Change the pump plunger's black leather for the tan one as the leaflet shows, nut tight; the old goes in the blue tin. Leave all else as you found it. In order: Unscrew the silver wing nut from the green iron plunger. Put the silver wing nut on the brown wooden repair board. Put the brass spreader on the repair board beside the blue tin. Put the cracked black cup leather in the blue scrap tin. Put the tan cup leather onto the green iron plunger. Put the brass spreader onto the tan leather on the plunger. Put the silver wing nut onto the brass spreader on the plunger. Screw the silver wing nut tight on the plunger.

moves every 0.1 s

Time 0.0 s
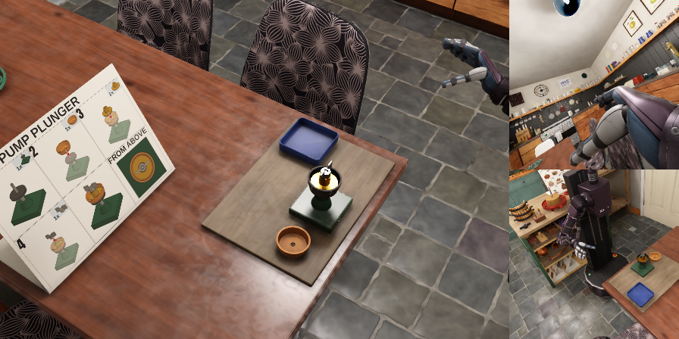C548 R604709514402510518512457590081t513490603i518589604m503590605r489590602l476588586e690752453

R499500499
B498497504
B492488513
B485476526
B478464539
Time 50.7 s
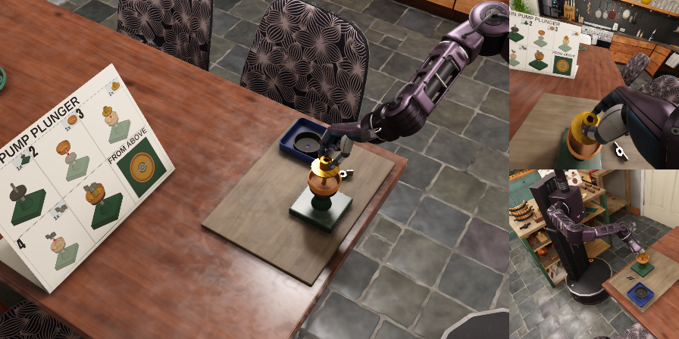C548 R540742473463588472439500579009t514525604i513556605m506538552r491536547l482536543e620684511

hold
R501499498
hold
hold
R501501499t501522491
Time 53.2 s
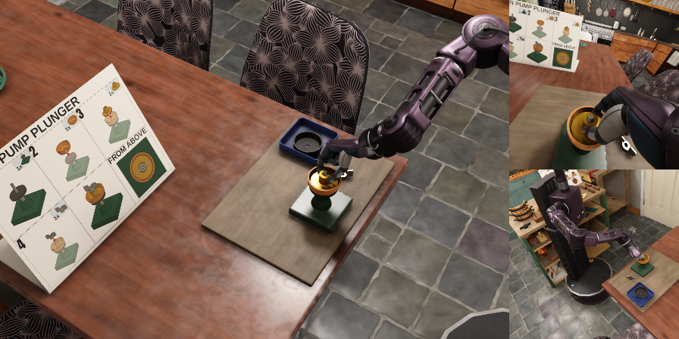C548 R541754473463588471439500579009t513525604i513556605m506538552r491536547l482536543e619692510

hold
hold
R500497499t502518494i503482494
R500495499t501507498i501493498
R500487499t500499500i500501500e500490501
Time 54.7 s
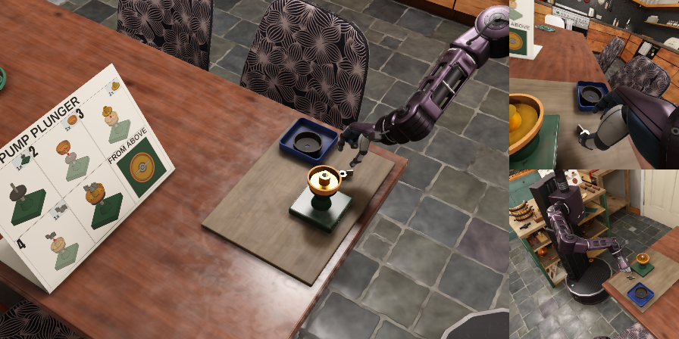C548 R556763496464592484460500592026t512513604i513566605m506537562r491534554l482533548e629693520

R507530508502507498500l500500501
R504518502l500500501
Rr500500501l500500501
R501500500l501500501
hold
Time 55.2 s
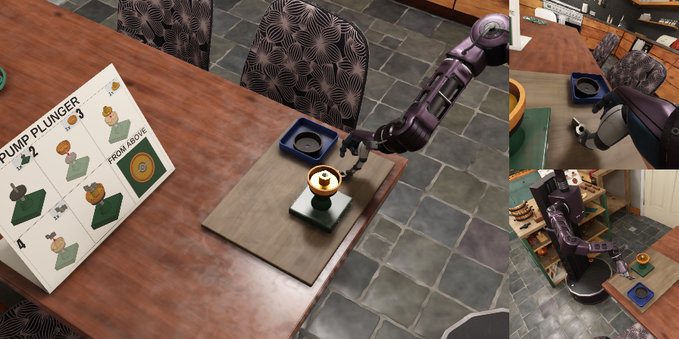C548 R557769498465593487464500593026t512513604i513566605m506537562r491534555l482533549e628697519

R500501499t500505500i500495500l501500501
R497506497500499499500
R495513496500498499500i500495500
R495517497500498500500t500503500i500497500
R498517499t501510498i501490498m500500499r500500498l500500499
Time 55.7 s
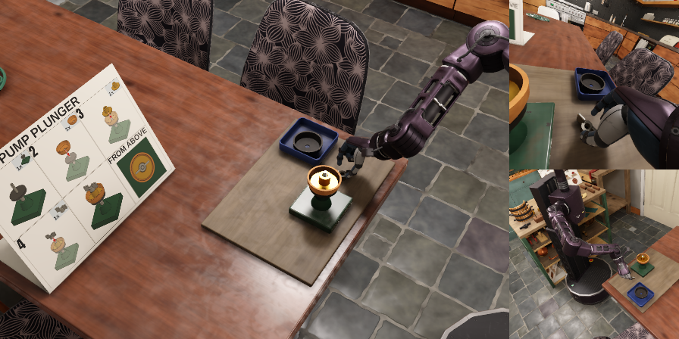C548 R555775497466593486462500592018t513518604i513560605m506537562r491534555l482533550e626700517

R500515499t500503500i500496500m499500500r501500500l500499500
R501513498t500499500i500501500m500500501r500500501e496506495
R500508499m500500501r500500501l500500501
hold
hold
R501500499
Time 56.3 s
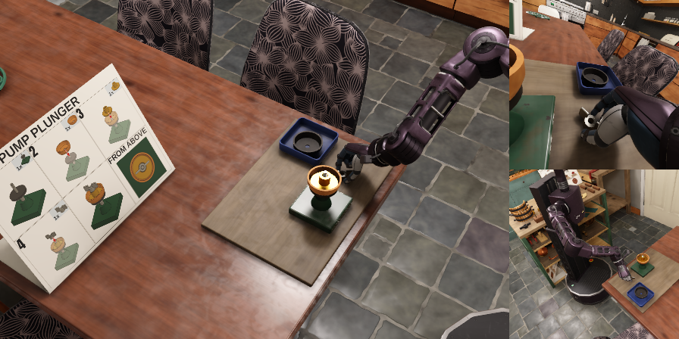C548 R555780497465593486462500592016t513520604i513559605m505537562r492534556l482533550e625703515

Rt500504501i500497501
Ri500497500
Ri500496500
Rt499506500i500494500
Rt499506499
Rt499507499i500495500
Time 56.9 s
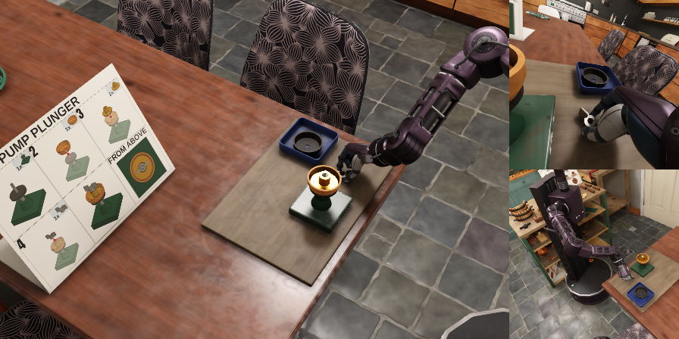C548 R555779497465593485462500592009t513523605i513555606m505537562r492534556l482533550e625703515

Rt499503499i500497499
Rt500510497i501490497m500500499r500500499l500500499
Rt501517494i503484494m500500497r500500497l500500498
Rt502522492i504480492l501500498
R500498499m500500497l501500498
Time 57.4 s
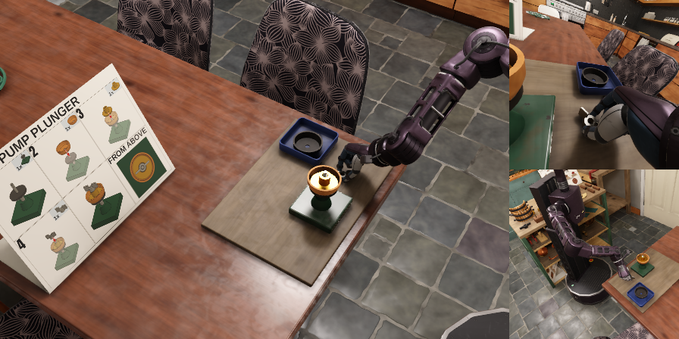C548 R555780497465593486462500592007t513525604i515553605m505537560r492534553l482533548e625703515

R500488499501499500500t501520493m500500497r500500498l501501498
R499475498t502516495i498483494r500500498
R497459495500498500500t504510497i496489496m500500497r500500498l500500498
R495450490500497500500t506508498i497491497r500500498l500500498e503471506
R492448484500496500500t505510498i501490497m500500497r500500498e497469500
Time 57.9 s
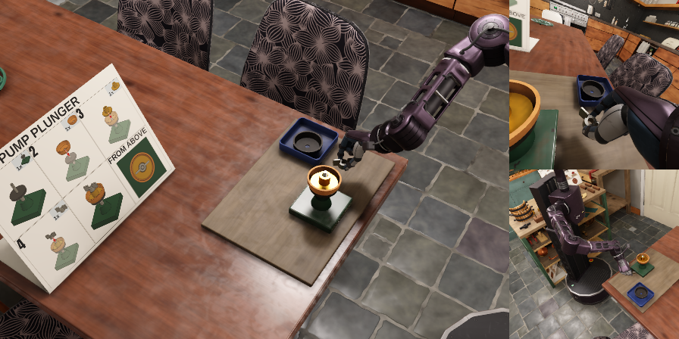C548 R554765495466593485459500591007t514525604i513553605m505537556r492534551l482534546e626695518

R488450478500496500500t502513496i502488496r500500498l500500498e493471494
R483455471500497500500t499511497i501490497m500500498r500500498
R480460466500497500500t499509497i501491497m500501498r500501498l500501498e482477480
R479472463500497500500l500501499e478478473
R479484463500497500500e478485471
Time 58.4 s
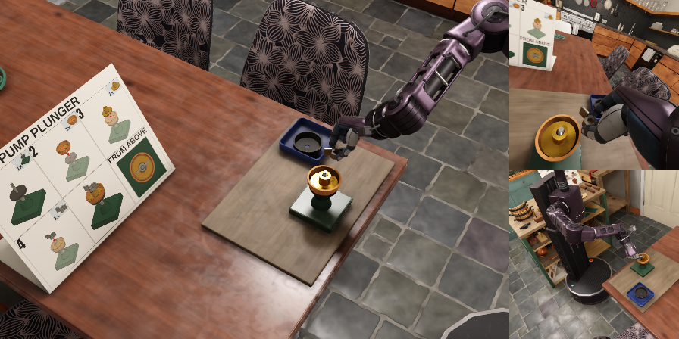C548 R545744481467593483454500589008t515525604i513553605m506538553r492535548l482534543e619682510

R484499472500498500500r499501499l500501500
R491509483500498500500t499511497i501490497
R497509493
Rt499510498i501491498r500501500
hold
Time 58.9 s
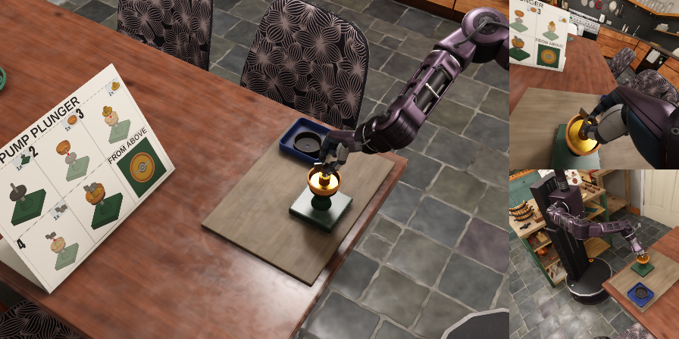C548 R540746473468593482452500587008t514525604i513553605m506538553r491535547l482535543e614683503

hold
R501501500
R501503500
R501505500
R501505499
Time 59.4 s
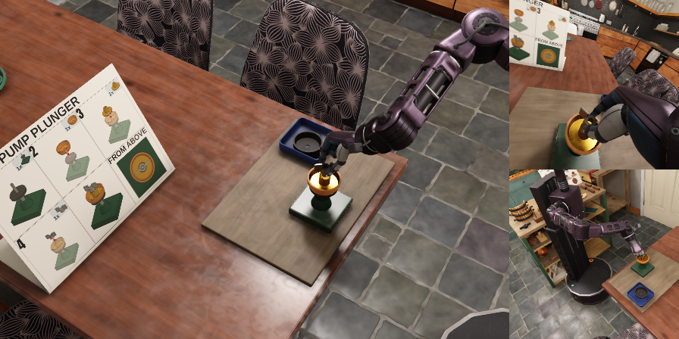C548 R540747473468593482452500587007t513526605i513554606m506538553r491536547l482535543e614684503

R501504499
R501503499
R501502499500503500500
R501502499500507500500
R501502498500512500500t501511497i502488496e492497487
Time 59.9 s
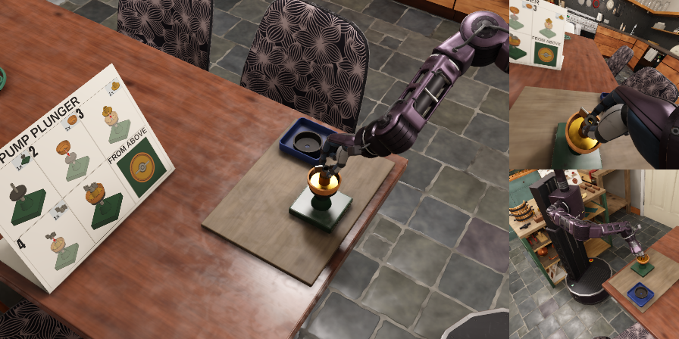C548 R541748473467593483455500589008t513525605i513554606m506538553r491536547l482535543e613685502

R501502498500515500500t501513496i502486495e489492481
R501502498500517500500t502515495i503484494e489491479
R501502497500518500500t502517494i503483494e489492477
R501502497501518499500t502519493i503481493e489493475
R501502497501518499500t502520493e490494475
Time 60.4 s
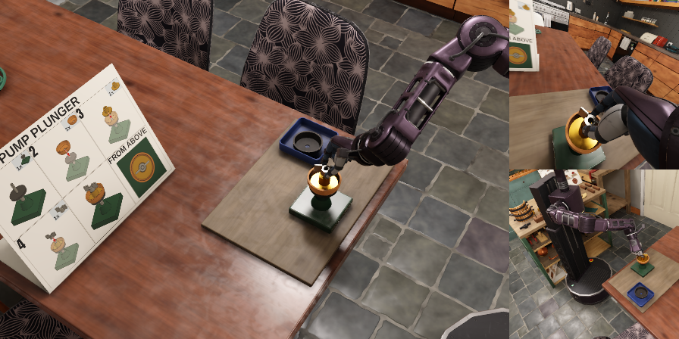C548 R541749473463593493483500598007t513526604i513553605m506538553r491536547l482535543e608680492

R501502498500518499500i503481492
R501502498500518500500t502519493e492496476
R501502498500518500500e492493472
R500501497500518500500e492494470
R500502497500518499500e493498470
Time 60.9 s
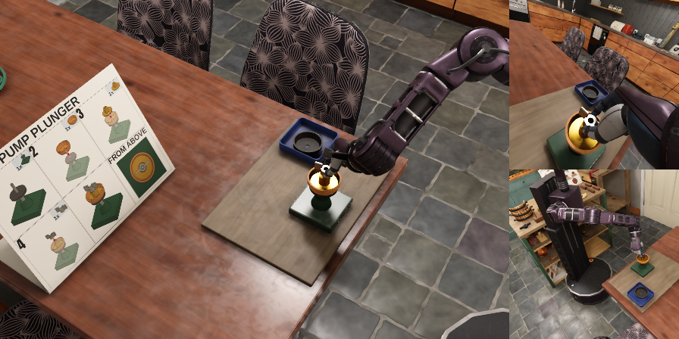C548 R541749473462593505513500599007t513526604i513553605m506538553r491536547l482535543e604678480

R501502498500517499500e494499471
R501501498500511500500
R501501498500505500500
hold
hold
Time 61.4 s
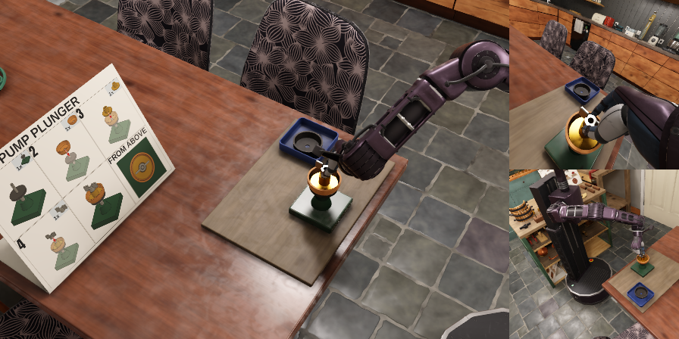C548 R541749473464593511529500596007t513526604i513553605m506538553r491536547l482535543e602677472

R501500499t501515495i502485495
R501497499t501505499i501495499
R501490499t500499500i500501500e501491498
R500483498t500497500i500503500e502486496
R498478494t500495500i500505500e501485490
R495481490t500483500i500517500m500499504r500500501l500499503e501490486
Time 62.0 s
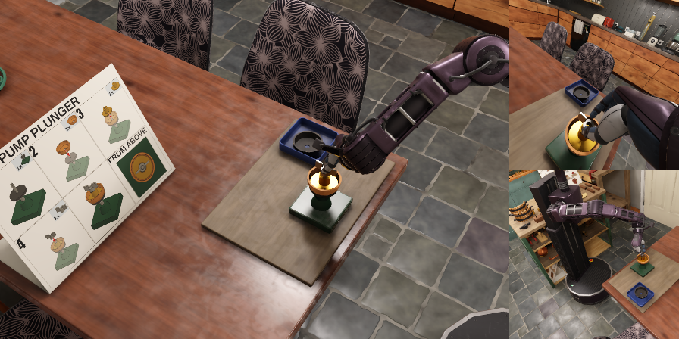C548 R540743472464593511529500596011t513523604i513556605m506538553r491536547l482535543e603673470

R490488483t500483500i500516500m500500505r500498505e498499478
R486495478m500500505r500499504l500499503e496509471
R486504478i500505500m500500505e495517470
R489510482m500500504r500500502l501498503e496520475
R494514490m500499504e497519486
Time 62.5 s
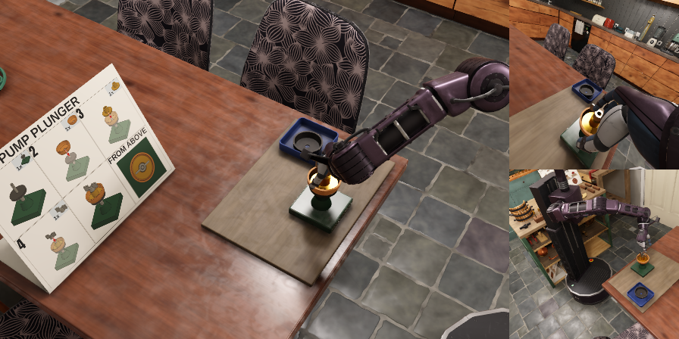C548 R534742463465593511530500596036t513506604i513572605m506537560r491535552l482534547e601677458

R498515497e498516496
R500509505r500500502l500500502e498510506
R500503511
R503500514
R506500514r500500501
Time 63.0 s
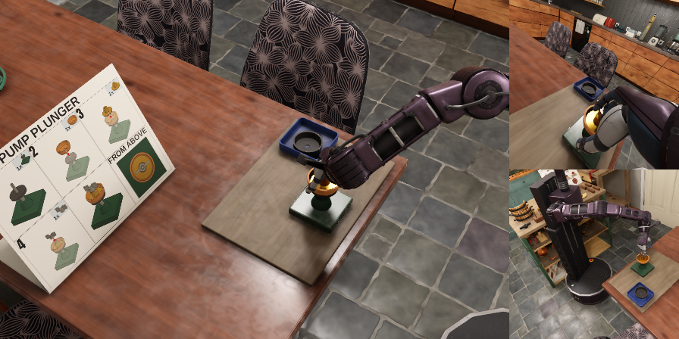C548 R533746466464593511529500596035t513506604i513570606m506536562r492534554l482533550e601681460

R509500512e501493518
R511500510i500504500r500499501e502493519
R510500506i500505499
R508500503i499505499
R505499500i499505499
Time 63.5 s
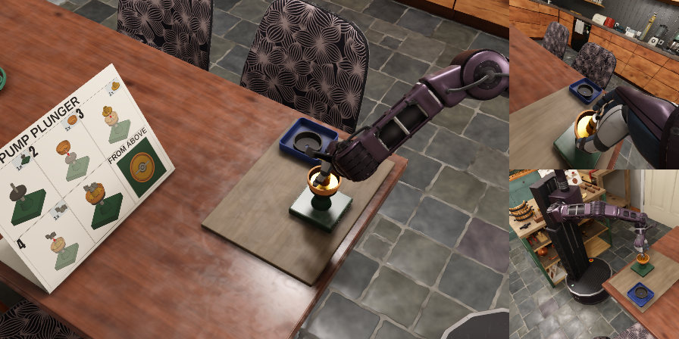C548 R537746470464593511529500596035t513506604i514572605m506536562r492534556l482533550e602677467

hold
Ri499503500
hold
R503500500
R508500499500496500500i499501500
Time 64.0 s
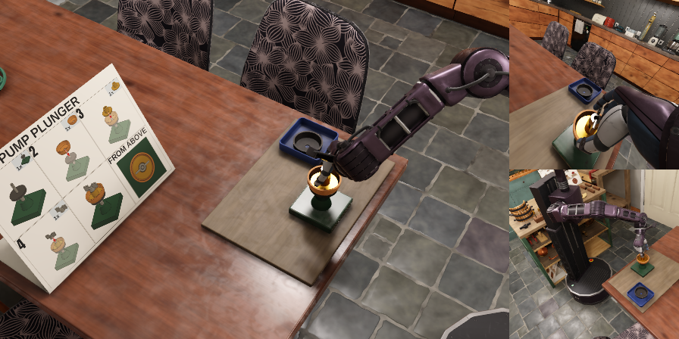C548 R538746470464593511529500596037t513506604i513574605m506536562r492534556l482533550e602677467

R515500497500492500500i498500500e504487515
R520500491500491500500
R519500483500491500500
R508500475500490500500i499499500
R496500473500490500500
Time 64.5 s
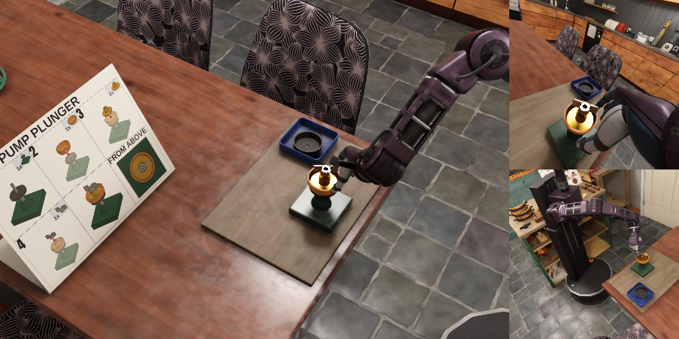C548 R545747466463593506516500599037t513506604i512576605m506536562r492534556l482533550e603671471

R484500480500490500500i500496500
R477500493500490500500i501494500e497514500
R478499508500490500500i502493501e499514514
R485500522500490500500
R500500529500490501500i502499500
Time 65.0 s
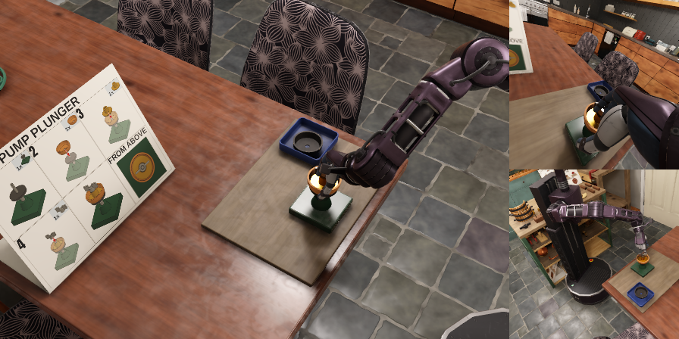C548 R536747463463593499497500600034t513506604i512569606m506536562r492534556l482533550e603676473

R515501527500490501500i502502500e512492541
R527501516500490500500i501504500e514490539
R532500503499490500500i500505500
R528500488500490500500i499505500
R518500477500490500500i499503500
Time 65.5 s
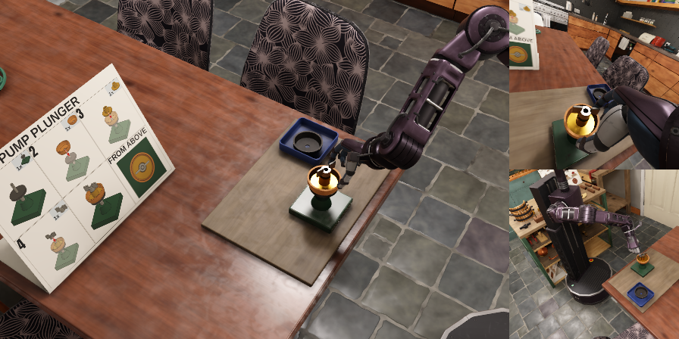C548 R546747468463593492478500598036t513506604i514574606m506536562r492534556l482533550e608670488

R502500472500490499500
R488500476500490499500i499497500
R478500489500490500500i500495500e496513499
R475500504500490500500i501494500
R482500520500490500500i501497500
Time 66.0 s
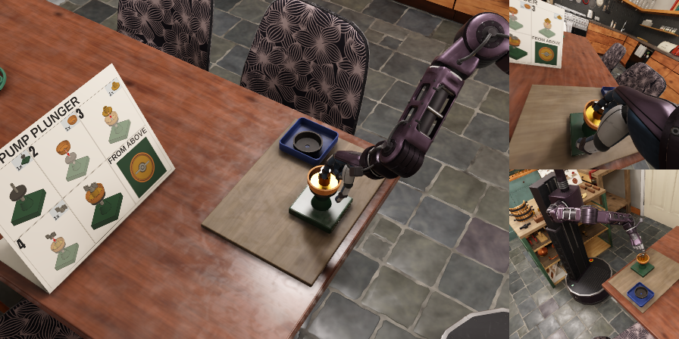C548 R541747461466593486461500592035t513506604i512571605m506536562r492534556l482533550e607674486

R494500528500490500500e512508531
R510500528499490501500e518509541
R522501523499490500500i500503500e522509543
R530501509500490500500i500504500
R530500494500491500500i499504500
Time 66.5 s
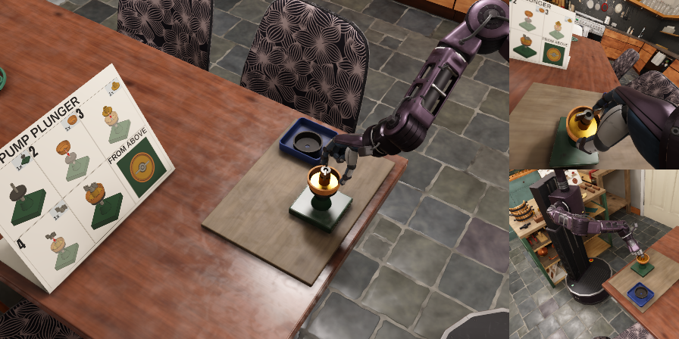C548 R546747471469593480445500584035t513506604i514572605m506536562r492534556l482533550e615677503

R520499480500491500500
R508500474500490500500
R492500476500490500500
R480500484500490500500i500495500
R475499499500490500500i502494500e497501496
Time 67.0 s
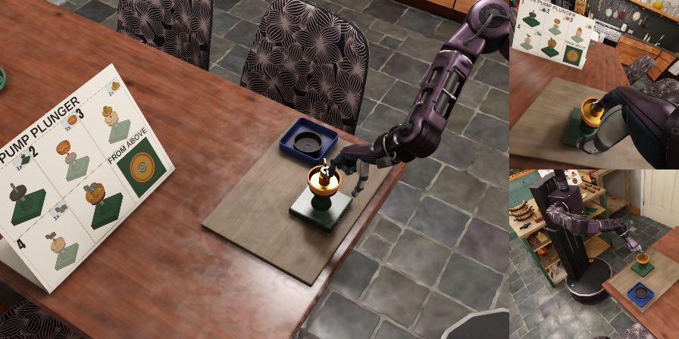C548 R548747462472593476433500575037t513506604i511575605m506536562r492534556l482533550e614678502

R477500514500490500500e503501505
R489500526499490500500e511500516
R502501531499490500500i501503501e519506527
R517501526500490500500i500504501e525509533
R527501516500490500500i499504500e526505530
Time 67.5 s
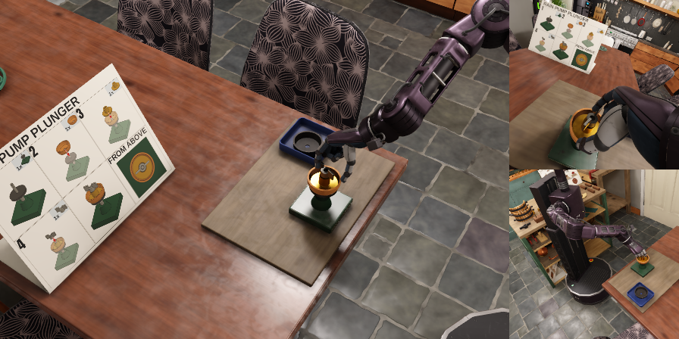C548 R544748472478593470420500560035t513506604i514571606m506536562r492534556l482533550e620679511

R529500499500490500500i499503500
R525500485500490500500i498501500
R511499476500490500500i499498500
R497500475500490500500i500495500
R483500482500490499500i501493500
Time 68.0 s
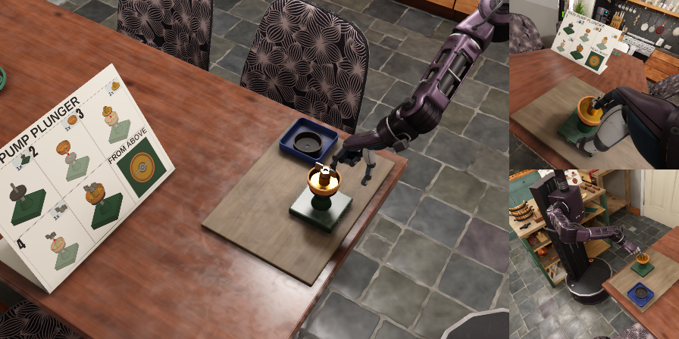C548 R552748467483593467411499545037t513506604i511576605m506536562r492534556l482533550e624679515

R475500492500490499500
R474500509500490500500i502499500
R482501523500490500500e503503504
R496500531500490500500i501503500e514503515
R511500530500491500500i500504500e521506522
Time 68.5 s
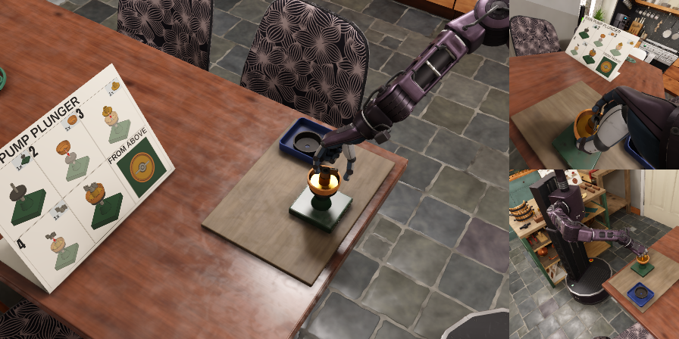C548 R543748472490593465404500528034t513506604i514569605m506536562r492534556l482533550e623680514

R522500519500491501500i499505500
R528500505500490500500
R525500490500490500500i498500500
R516500479500490500500i499496500
R501500475500490499500
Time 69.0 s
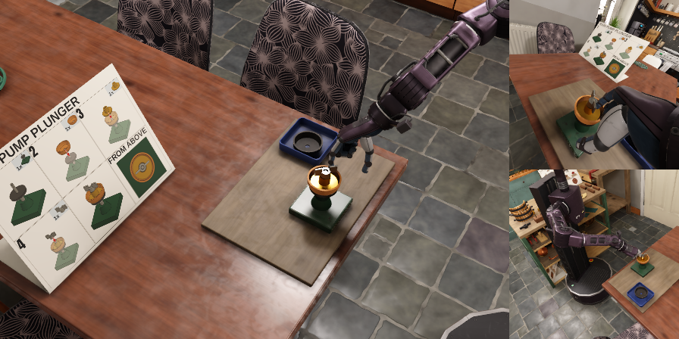C548 R553748473495593463401499511038t513506604i511578605m506536562r492534556l482533550e630681521

R487500477500490499500i501493501e483503486
R477500488500490500500i502496501e482506485
R475501501500490500500
R480500511
R487500514i500504500
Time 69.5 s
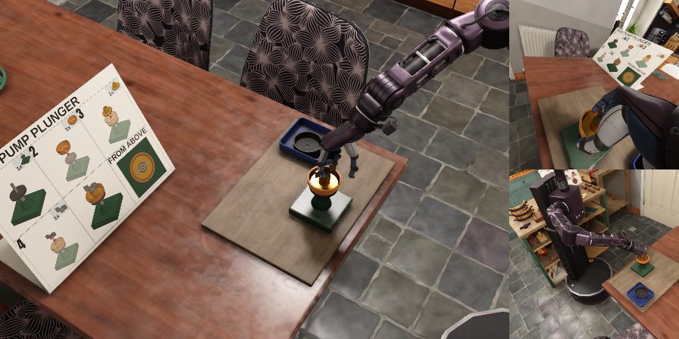C548 R544748470502593463400500495033t513506604i513568606m506536562r492534556l482533550e623684515

R495500512i500505500
R499500509500500500500i499505499
Ri499505499
Ri498504499
Ri498504499
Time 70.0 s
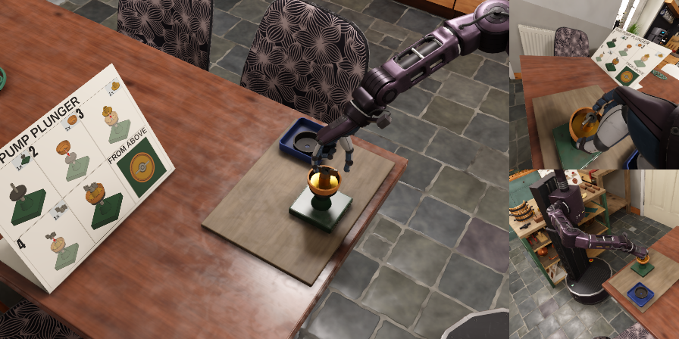C548 R543748474502593463400500494036t513506604i514573605m506536562r492534556l482533550e624686516

hold
R500500501500500500500t499506500i498495500
R498500500500499500500t500512500i499487500
R495500499500498500500t500512500i499486500
R494501497500497500500t500501500i500498500
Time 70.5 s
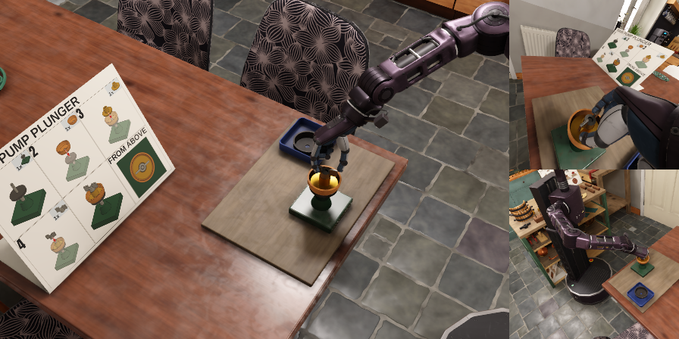C548 R541748474503593463400500492021t513517605i513564605m506536562r492534556l482533550e623688515

R495501497500497500500t500506499i500493499m500500499r500500499l501500499
R497500497t501513497i502486497m500500497r500500497l501500498
Rt501520495i502480495
R500499499500507500500t501517496i502483496m500500497l501500498
R501499499500514500500t501509498i500492498m500500497r500500498l501500498
